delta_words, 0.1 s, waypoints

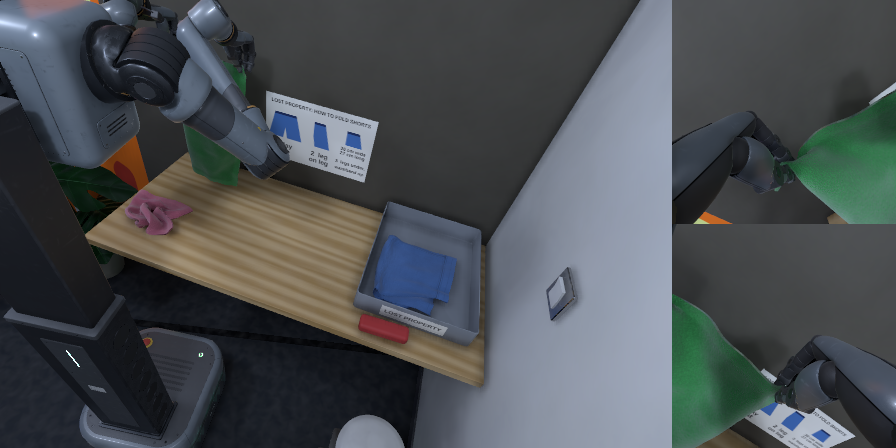R -227 432 1089, 9 97 23, 30 -25 92, 0, tips 14 41 124, 24 52 124, 6 52 126, -13 47 121. L -440 423 1162, 7 96 26, -30 26 -92, 0, tips 16 -37 124, 24 -52 125, 6 -52 125, -13 -48 121. Base. Camera 954, 9 69 72, 99 -14 0

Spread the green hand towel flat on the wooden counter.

R right 0 tipaway 1t508540477i498479488m500485492r500500500 L right 1 tipnear 1t508458477i498526487m500513493r500500500 B500500500
